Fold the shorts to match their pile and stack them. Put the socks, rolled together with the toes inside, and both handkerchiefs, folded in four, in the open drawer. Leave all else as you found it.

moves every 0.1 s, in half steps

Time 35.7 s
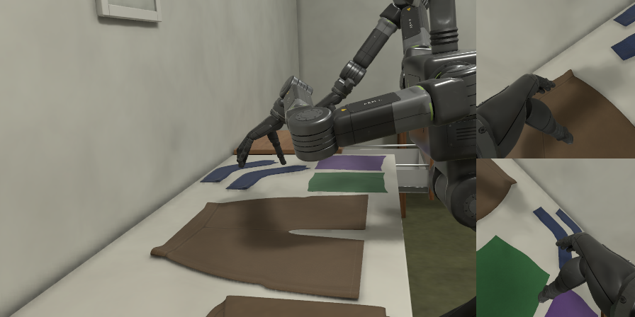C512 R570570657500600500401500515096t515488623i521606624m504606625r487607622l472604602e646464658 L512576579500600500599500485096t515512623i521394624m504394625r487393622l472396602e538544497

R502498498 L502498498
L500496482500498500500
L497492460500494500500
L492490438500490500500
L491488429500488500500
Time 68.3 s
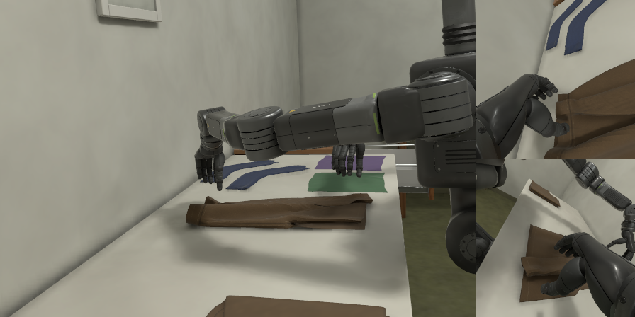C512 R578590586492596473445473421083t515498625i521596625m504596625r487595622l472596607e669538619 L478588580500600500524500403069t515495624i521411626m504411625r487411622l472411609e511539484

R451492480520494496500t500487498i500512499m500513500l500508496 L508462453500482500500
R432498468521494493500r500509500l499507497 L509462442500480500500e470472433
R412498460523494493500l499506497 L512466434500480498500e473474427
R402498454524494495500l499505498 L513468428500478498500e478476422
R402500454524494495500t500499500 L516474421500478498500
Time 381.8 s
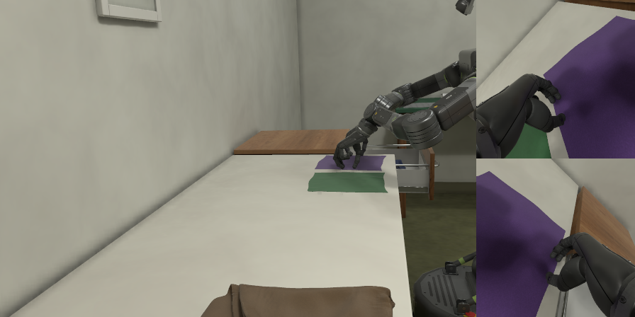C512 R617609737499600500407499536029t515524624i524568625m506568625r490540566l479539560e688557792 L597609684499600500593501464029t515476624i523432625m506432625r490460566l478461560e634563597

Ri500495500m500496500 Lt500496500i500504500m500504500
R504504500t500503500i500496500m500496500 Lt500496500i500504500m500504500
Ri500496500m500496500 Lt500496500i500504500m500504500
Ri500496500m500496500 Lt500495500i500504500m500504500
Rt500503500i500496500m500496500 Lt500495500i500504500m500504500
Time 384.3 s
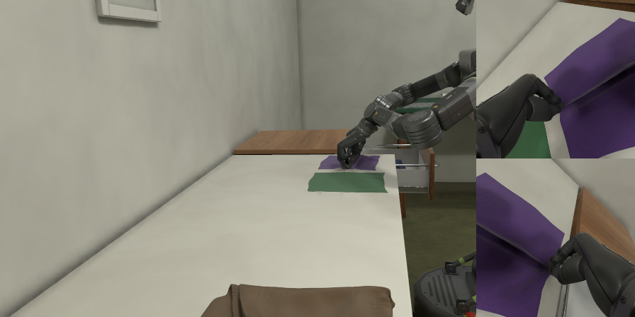C512 R617609737500600500407500536000t514538624i524546624m506547625r490540560l479539554e688557792 L598608685499600500593501464000t514456624i523453625m506451625r490459558l478459553e634563597

Rr500501497l500501498 L500506498r500499498
Ll500499499
Rr500501498l500501499 Lr499499499l500499499
Rl500501499 Lr499498499
Rr500501499
Rr500501499l500501499
Rl500501499
Rr499501499
L500504498
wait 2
R504494501 L501492496
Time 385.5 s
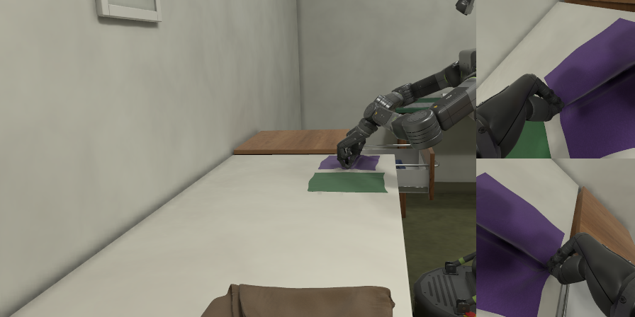C512 R617608737500600500407500536000t514538624i524546624m506547625r489543556l478542550e688557792 L598608685500600500593500464000t514456624i523453625m506451625r490457556l478458551e634563597

R504482501 L501482496
R502470502 L500472498
R502462502 L502464498
R506458497t505534483 L504460500
R506458497 L504458500500498498500
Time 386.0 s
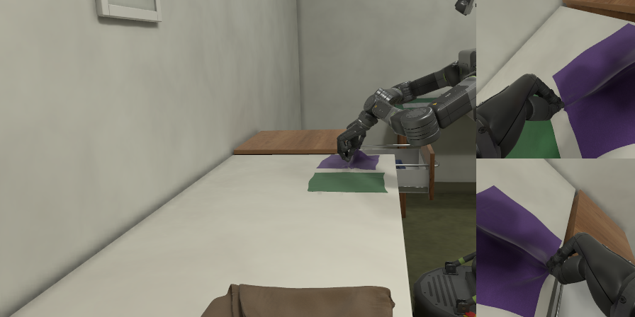C512 R618600737500600500407500536000t514539624i524545624m506547625r489543556l478542550e687554793 L598601684500600500593500464000t515452623i523453625m506452625r490457556l478458551e633560597

R506458497500498500500 L506456497
R506454497 L512454497500498500500t500504501i500497500m501498500r500501502l501501501
R512454497500496498500e495474505 L515454494500498500500r500502505l501502504
R513452494e495472505 L519454492500496500500t501497499i499501499m500502498r500502506l501502505
R515454492500496500500 L523454489500496500500t503475487i496513494m499513492r500501503l501501503
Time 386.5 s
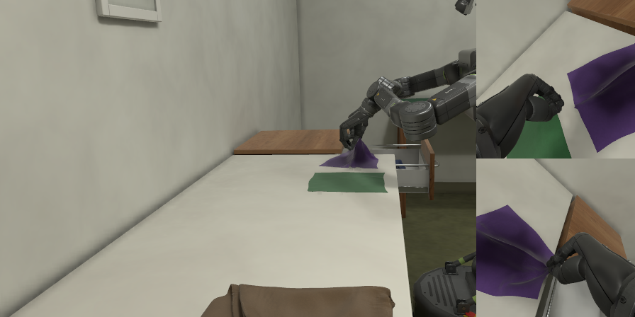C512 R620589736500600500406500534000t514539624i524545624m506547625r489543556l478542550e686549795 L601589683500600500594500467000t515454623i524449625m506449625r490459561l479460555e631556597

R515458492 L525458489500496500500t504476487r500499497l500499498
R517464492500496500500 L525464489t503486493i497508497m499508496r500499497l500499498
R519466492 L525466489500498500500t502497498i499503499m501502499l500499498e496482497
R523470489500496500500 L527468489500496500500t501504501i500500501m502498501r500499497l500499498e495482495
R525472487 L531472486t500504500r500499498
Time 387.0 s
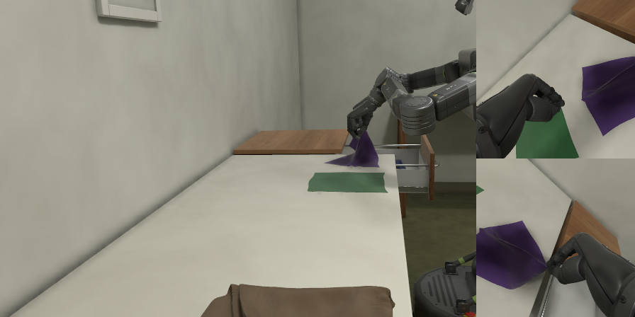C512 R625580734500600500405500530000t514539624i524545624m506547625r489543556l478542550e686545795 L607580680500600500595500470000t516452622i525449626m505452624r490458557l478459552e630552595

R525474487500498500500 L531476486498496500500i500501500r500500501l501500500
R525478487500498500500 L531478486m500499501l501501502
R523482489500496500500 L529480488500498500500r500501503
R521486489 L525486489t500502500i499500500m500498501l500501502
R513490494 L515492492m500498501
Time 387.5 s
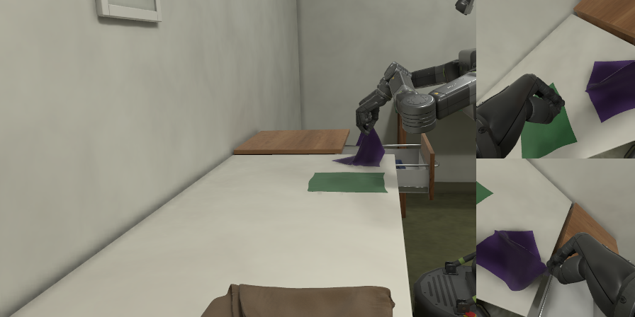C512 R630576731500600500404500528000t514539624i524545624m506547625r489543556l478542550e685543795 L614575677500600500596500472000t516453621i525449626m505452624r490458560l478460554e630550594

Lr500500501
L502498500
Li500501500m499497501
hold
Li500501500
Lt500502500
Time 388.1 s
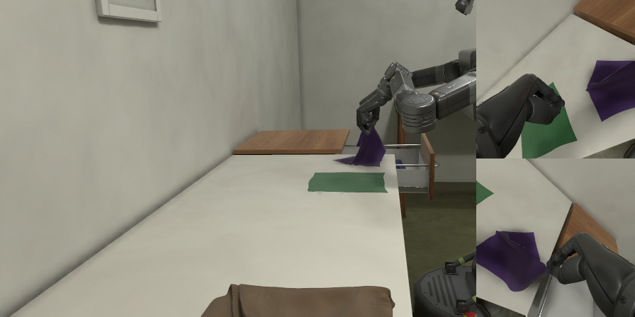C512 R630575731500600500404500528000t514539624i524545624m506547625r489543556l478542550e685543795 L614575677500600500596500472000t516454621i525449626m504452624r490458560l478460554e630550594

L504498500
hold
hold
hold
hold
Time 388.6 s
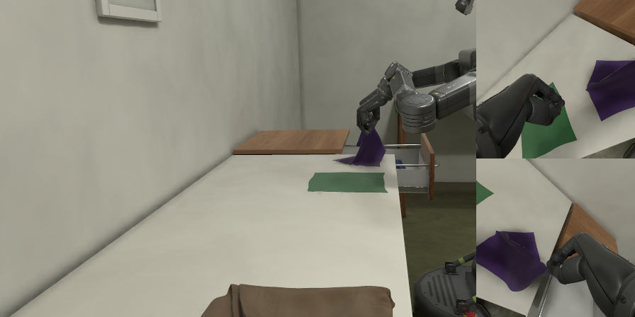C512 R630575731500600500404500528000t514539624i524545624m506547625r489543556l478542550e685543795 L615575677500600500596500472000t515455621i526449626m504450625r490458560l478460554e630550594

hold
L497506510500504500500t501502501i501498501r500500501l501500501
L490512519500510500500t500511502i502491501m500491501r500500502l501500502
L487518528500514500500t500521502i502484501m501482501r500501505l500501504
L488520530500514500500t500521502i500482501m501482501l500501504
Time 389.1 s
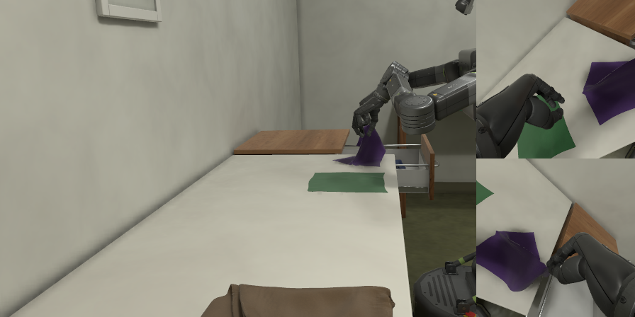C512 R630575731500600500404500528000t514539624i524545624m506547625r489543556l478542550e685543795 L613579681500600500593500465015t515468623i527440628m504438626r490459564l479461557e630551596

L486524532500516500500i499487499m501487500r500501503
L486526532502518500500i498492499m501494500r500500502
L486530534502520500500t500501500r500500501
L486532536500520502500i499499499
L487534538500520502500i499500499m501500499
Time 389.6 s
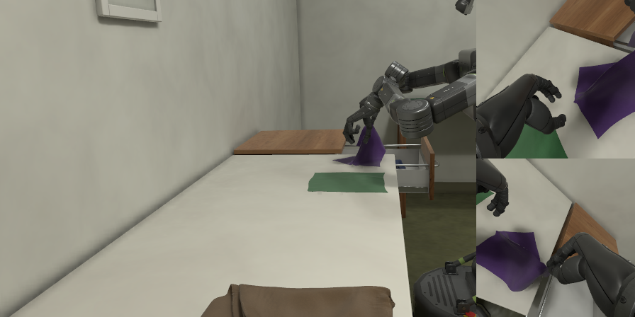C512 R630575731500600500404500528000t514539624i524545624m506547625r489543556l478542550e685543795 L608587690500600500586500449034t516478623i525429626m506429626r490460566l479461559e629555600

L487534538502520500500
L487536538502520500500t499499501i499500499m501501499e498508516
L488538536500520500500
L492536529500520502500
L495536525500518502500
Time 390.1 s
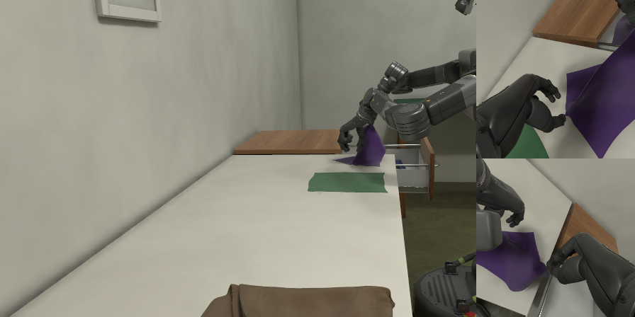C512 R630575731500600500404500528000t514539624i524545624m506547625r489543556l478542550e685543795 L605596699501600499576499436032t515477624i524429625m507429625r490460566l479461559e629558604

L498536518502514500500
L499536512502508500500
L501534506500504500500
L502530504500504500500
L502518502
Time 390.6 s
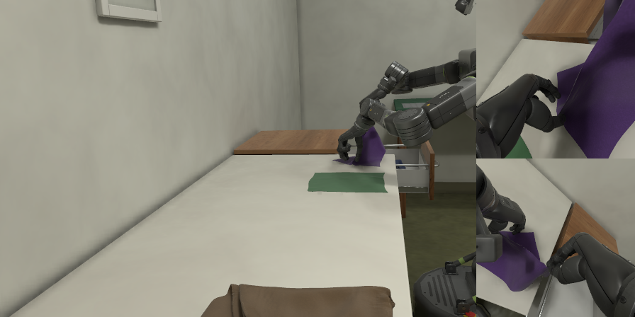C512 R630575731500600500404500528000t514539624i524545624m506547625r489543556l478542550e685543795 L604606702501600500571499429032t515477624i524429625m507430625r490460566l479461559e630562606

hold
hold
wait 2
L502500500
L502502500
L502504500
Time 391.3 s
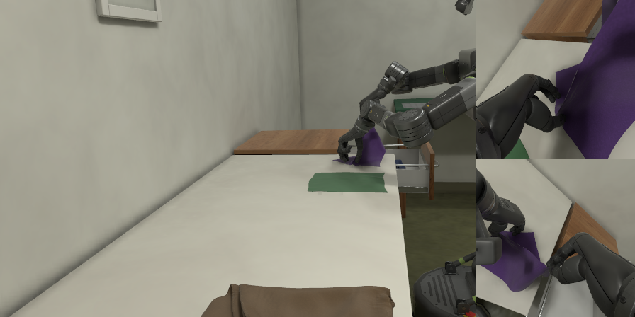C512 R630575731500600500404500528000t514539624i524545624m506547625r489543556l478542550e685543795 L605607702501600500571499429032t515477624i524429625m507430625r490460566l479461559e631563606

hold
L502502498
L502502498
L500504500
L500502500
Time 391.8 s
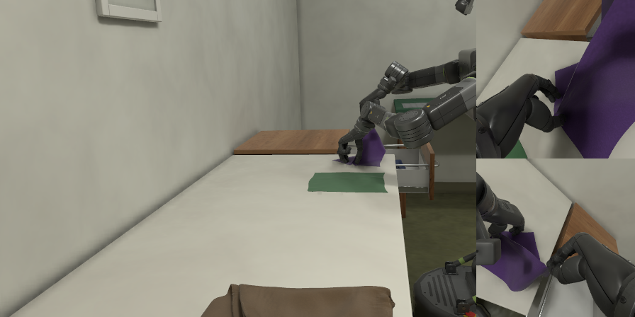C512 R630575731500600500404500528000t514539624i524545624m506547625r489543556l478542550e685543795 L605608702501600500571499429032t515477624i524429625m507430625r490460566l479461559e631563606

L502502500
L502502498
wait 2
Li500501501m499500501
Lt500495500i500504500m500504500
hold
L502504498t500495500i500505500m500505500
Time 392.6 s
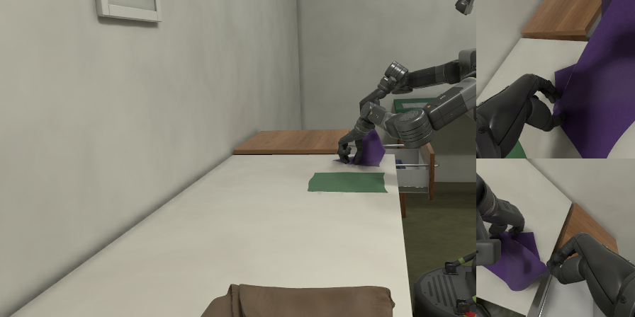C512 R630575731500600500404500528000t514539624i524545624m506547625r489543556l478542550e685543795 L605609702501600500571500429026t515473624i524432625m507432625r490460566l479461559e631564606

Lt500496500i500504500m500505500
Lt500496500i500504500
Lt500496500i500505500m500505500
Lt500496500i500504500m500505500
Lt500495500i500504500
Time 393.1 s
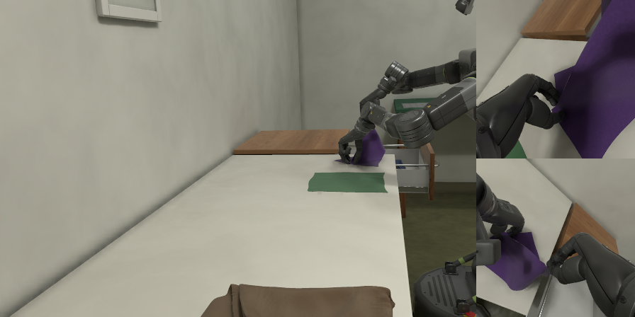C512 R631575731500600500404500528000t514539624i524545624m506547625r489543556l478542550e685543795 L605609702501600500571500429015t515469625i524438625m506439625r490460566l479461559e631564606

Lt500495500i500505500m500505500
L502502500t500494500m500505500
Lt500494499i500505500m500505500
Lt500493499i500505500m500505500
Lt500494499i500505500m500505500
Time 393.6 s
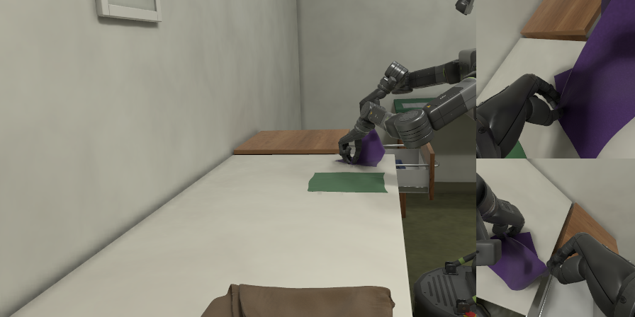C512 R630575731500600500404500528000t514539624i524545624m506547625r489543556l478542550e685543795 L605608702501600500571499429002t515463624i524445626m507446625r490460566l479461559e631564606

L502502498t500495500i500505500m500505500
Lt500494500i500506500m500506500
Lt500498499i499507498m500501499
Lt500492497i499505498m499504498
Lt501486496i498506498m499507497r500500498l500500499
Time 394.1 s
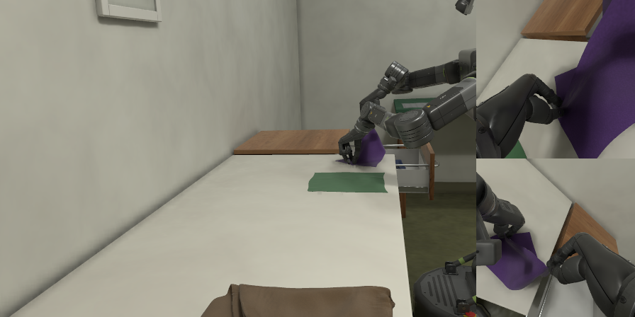C512 R631575731500600500404500528000t514539624i524545624m506547625r489543556l478542550e685543795 L605608703500600500571500429000t515465626i524451625m507448626r490460566l479461559e631563606

Lt502481494i498505498m499509496r500500497l501500497
hold
Lr500500497
Lr500500497l501499497
hold
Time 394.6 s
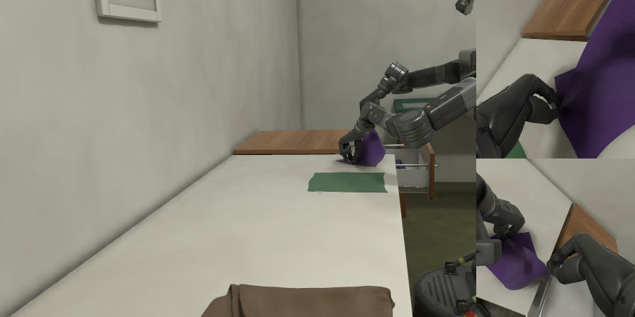C512 R630575731500600500404500528000t514539624i524545624m506547625r489543556l478542550e685543795 L605608702500600500571500429000t515464626i524449626m507449626r490460562l479461556e631563606

Lr500500497
Lr500500497l500500498
Ll500500498
Lr500499497
Ll500499499
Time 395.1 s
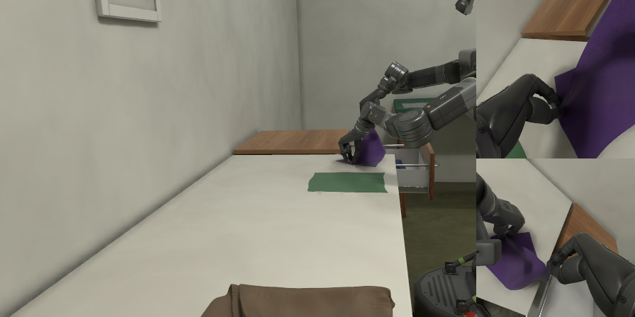C512 R630575731500600500404500528000t514539624i524545624m506547625r489543556l478542550e685543795 L605608702500600500571500429000t515464626i524449626m507449626r490460558l479460552e631563606

Ll500499499
Lr499499499
Ll500499499
Lr499499499
Lr500498499
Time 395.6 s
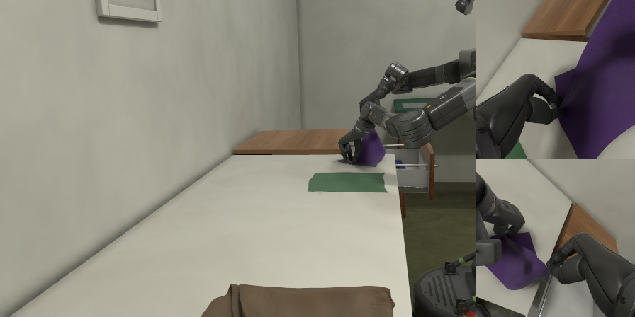C512 R631575731500600500404500528000t514539624i524545624m506547625r489543556l478542550e685543795 L605608702500600500571500429000t515464626i524449626m507449626r490458556l478459551e631563606

hold
hold
hold
L503490494500498500500
L504482487500496500500
L504472485500494502500
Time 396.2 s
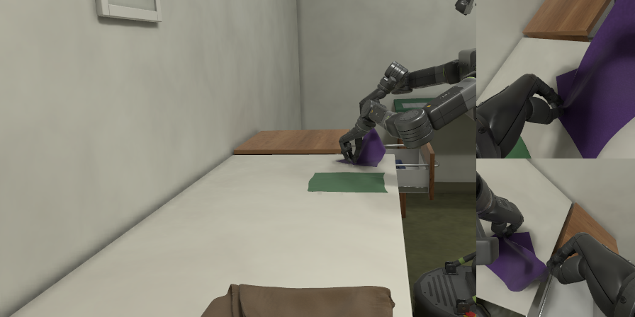C512 R630575731500600500404500528000t514539624i524545624m506547625r489543556l478542550e685543795 L605607701501600500572500430000t515463625i524449626m507449626r490457556l478458551e631563605

L508468483500494502500
L508464481500492500500
L507464479500492500500
L509464477500490500500
L511464472500488500500
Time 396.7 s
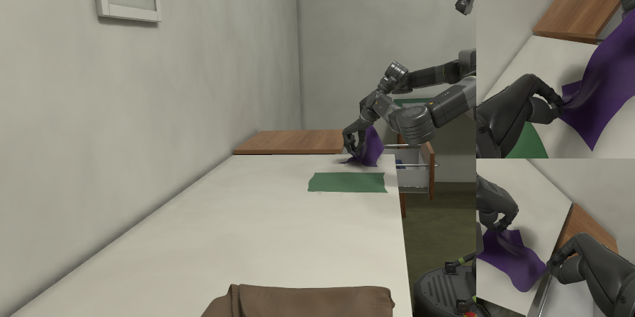C512 R630575731500600500404500528000t514539624i524545624m506547625r489543556l478542550e685543795 L607597696500600500578500437000t515463625i524449626m507449626r490457556l478458551e631560602

L510462470500488500500
L510460470500488500500
L512462468498488500500
L512462468498488500500
L514464470500488500500
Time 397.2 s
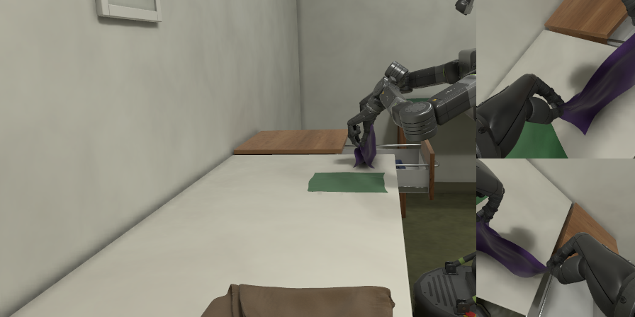C512 R630575731500600500404500528000t514539624i524545624m506547625r489543556l478542550e685543795 L609589688499600500583500445000t515463625i524449626m507449626r490457556l478458551e631557597

L515464472500488500500e498478484
L515464474500488500500
L515466474500488500500
L515470478500488498500
L516472480500488498500
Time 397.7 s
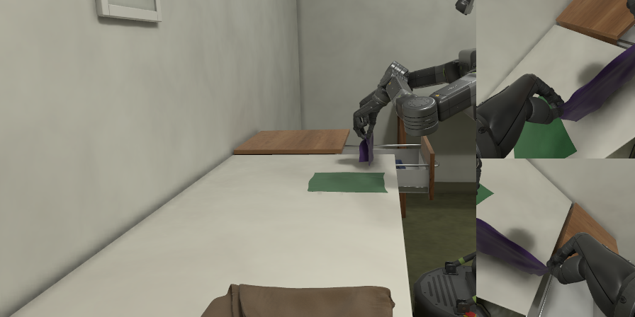C512 R630575731500600500404500528000t514539624i524545624m506547625r489543556l478542550e685543795 L613579681500600500590500456000t515463625i524449626m507449626r490457556l478458551e631552593

L516474482498490500500
L514478484498492500500
L509486489
hold
hold
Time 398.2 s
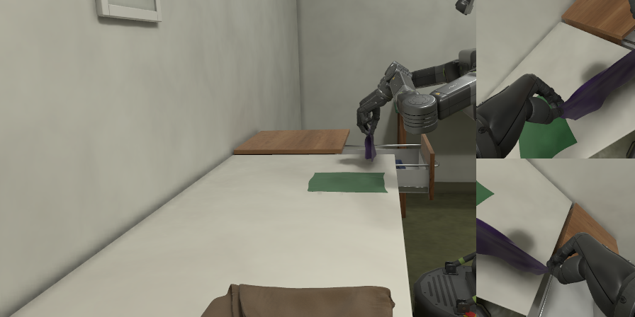C512 R630575730500600500404500528000t515539624i524546624m506547625r489543556l478542550e685543795 L615576679500600500592500460000t515463625i524449626m507449626r490457556l478458551e630550593

hold
hold
hold
hold
hold
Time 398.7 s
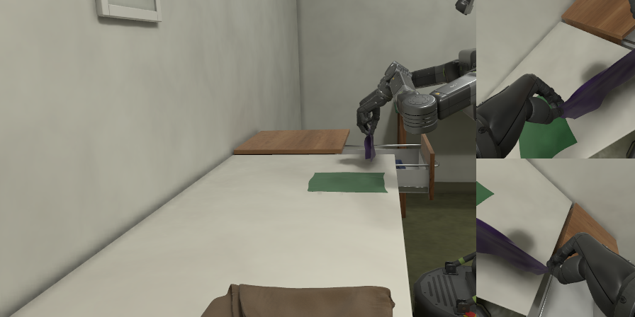C512 R630575730500600500404500528000t515539624i524546624m506547625r489543556l478542550e685543795 L615576679500600500592500460000t515463625i524449626m507449626r490457556l478458551e630550593

hold
hold
hold
hold
hold
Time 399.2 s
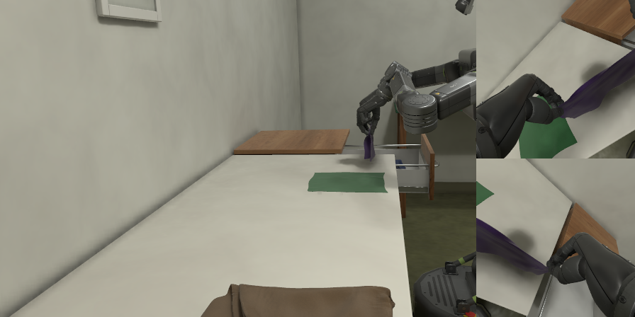C512 R630575730500600500404500528000t515539624i524546624m506547625r489543556l478542550e685543795 L615576679500600500592500460000t515463625i524449626m507449626r490457556l478458551e630550593

hold
hold
hold
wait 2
R494504503502500498500 L492504501500498498500
R486512502501500496500 L484508502
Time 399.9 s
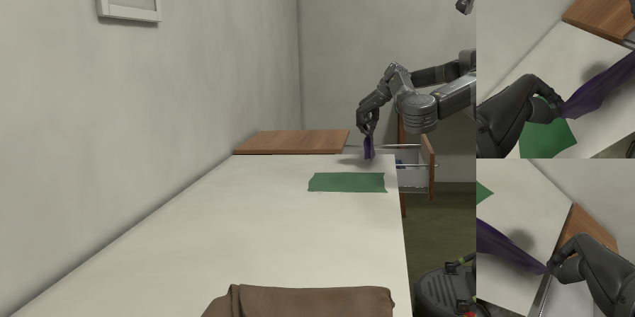C512 R629576731501600500404501528000t515539624i524546624m506547625r489543556l478542550e685543795 L614576679501600500592499461000t515463625i524449626m507449626r490457556l478458551e630550593

R482516502500500496500 L478514503500496496500
R480516502500500496500 L478516503498496496500
R478518505499498494500 L476516505497498494500
R477520507499498492500 L475518507497500494500
R475522507497500492500 L475522507497500492500
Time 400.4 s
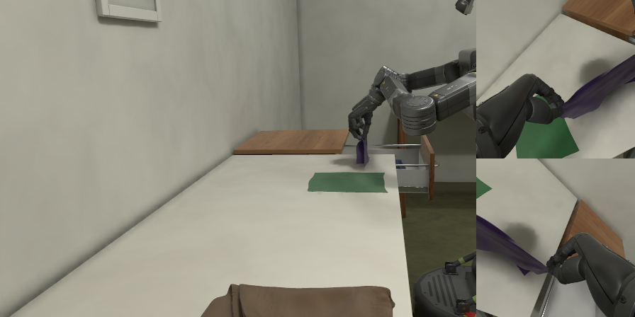C512 R623581731506600499404507528000t515539624i524546624m506547626r489543556l478542550e683545793 L608581680506600498593494462000t515463625i524449626m507449626r490457556l478458551e630552595

R475524507497500492500 L475524507497500492500
R473526509497500492500 L473526507497500492500
R473526509499500492500 L471526508497500492500
R471526510499500492500 L471526508497500492500
R471526508497500490500 L471526508497500492500
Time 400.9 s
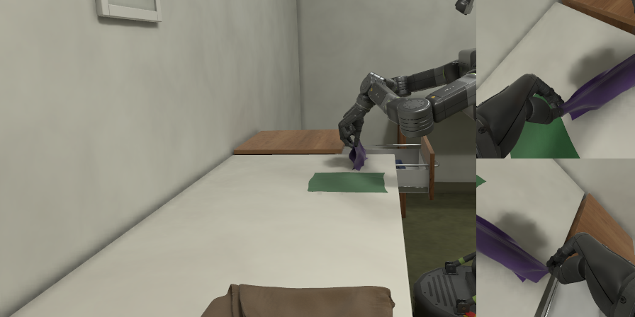C512 R617588733513599497405514528000t515539624i524546624m506547626r489543556l478542550e681547791 L601587682513599495592486463000t515463625i524449626m507449626r490457556l478458551e629554598

R471528508497500490500 L471528508495500491500
R469528510497500490500 L469528508495500491500
R471528510497500490500 L469528508497500490500
R471526510497500490500i494485492 L471528508497500490500
R473526509497500490500 L473526507497500492500
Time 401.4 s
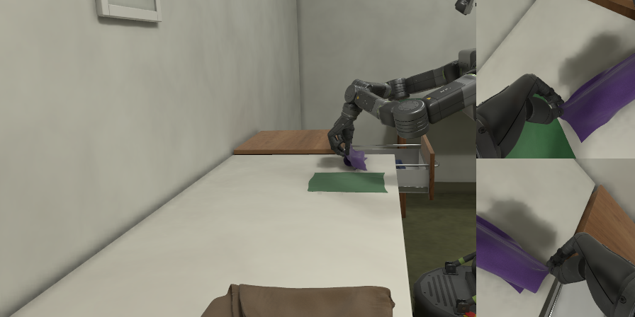C512 R609595735523597494407524527000t515539624i524546624m506547626r489543556l478542550e678550787 L593596684522597491590476464000t515463625i524449626m507449626r490457556l478458551e628555604

R471526510497500492500 L471524510497500492500
R473524509497500492500e484500482 L471522508497500492500e491496527
R473520509499500492500 L473520507497500492500
R473518507499500492500 L473518507497500494500
R475518507499500494500 L475516507497500494500
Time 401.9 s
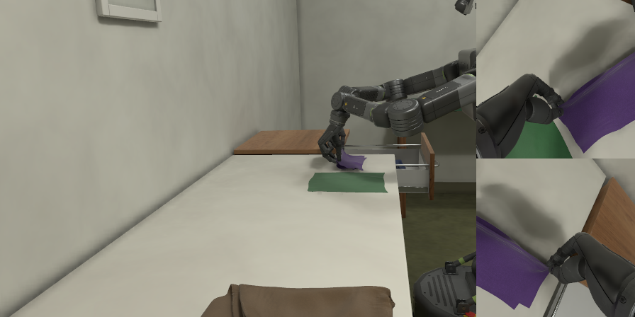C512 R600602738532594492409533527000t515540624i523547624m506548626r489543556l478542550e673550782 L585602687530595488588468464000t515463625i524449626m507449626r490457556l478458551e627555611

R475514509497500494500 L475514507497500494500
R477512509498500496500 L477512507498500496500
R479510509500500496500 L479512507498500496500
R482510504500500496500 L482510504498500496500
R490504503 L490504501
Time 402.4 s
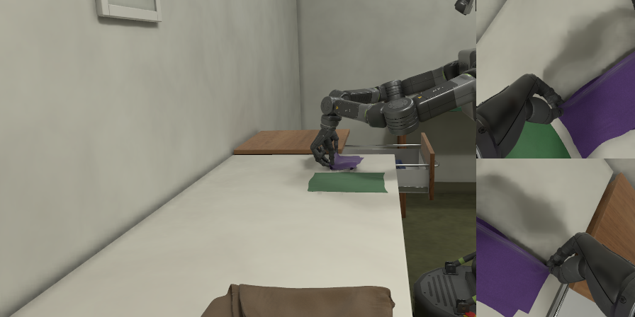C512 R595606740536593490411537527000t515540624i523547625m506548626r489543556l478542550e669551776 L580606688534593486586463465000t515463625i524449626m507449626r490457556l478458551e626555619

hold
hold
hold
hold
R500498502t503522490i497492496m499491493r500499502l500499501 L500498500t501489497i499502499m499502498r500501502l500501501
R500496502t501502498i501510502m500509499r501498506l501499503 Lt500502498i500489501m499491499r500502505l501502506
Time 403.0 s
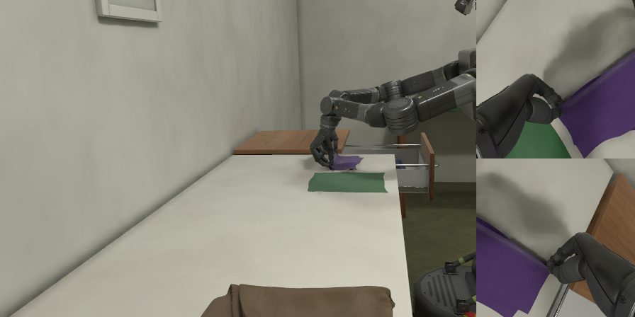C512 R594606740536593490411537527000t514540624i524547625m506548626r489542556l478541551e669551776 L579606688534593486586463465000t515463625i524448626m507449626r490457556l478459551e626555619

Rt501487501i500517501m500516501r501497507l501498507 L498496500t500511499i500485500m499484500r500504507l501502505
R500494500t501483501i500518501m502520500r500499508l501499505 Lt500514499i500484499m499484499r500502507l500501504
R500496500498498500500t500483502i499516499m501516500 L500496500t500511500i499490499m500489500
R500496500t500493500i500508499m500507499l500500502 L502496500i499496499m500496500r500499503l500500502
Lr500500502
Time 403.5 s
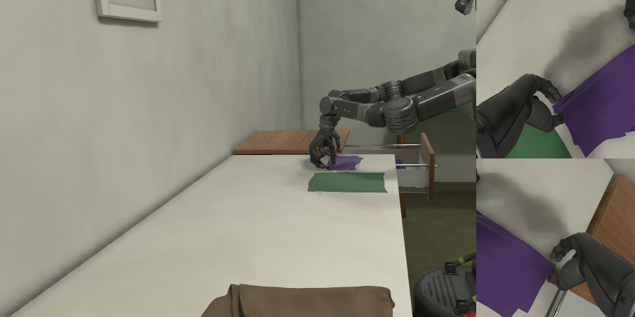C512 R594606740536593490411537526029t515525624i523569625m506569625r490540565l479540557e669551776 L578606688534593486586463465028t515475624i523431625m506431625r490460565l478461557e625555619

Rm500499500r500500501l500500502 L502496500
Ri500499500 Ll500500502
hold
hold
R499486506500498504500l501499501 L494486497502504504500
R498474512503496510500 L489476491505506507500l501500500
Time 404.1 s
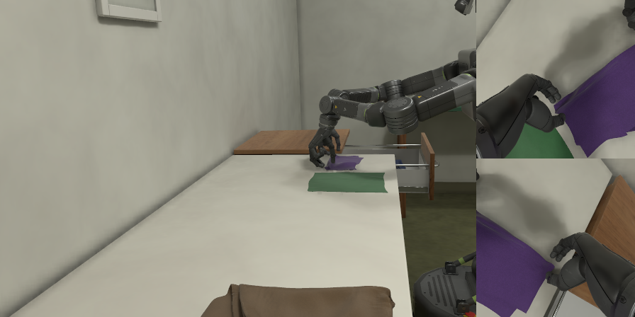C512 R593604741534593490410535525028t515525624i524568625m506569625r490540566l479539559e669550776 L577604688532594486586465463029t515475624i523432625m506431626r490460566l478461559e625554619

R498466516504492514500 L488468487505510511500
R504468514502490514500 L492466483506514513500
R508466515502486514500 L498462482508520513500
R512464515502480514500 L502464482509526511500
R518464512502478514500 L507464479509528511500
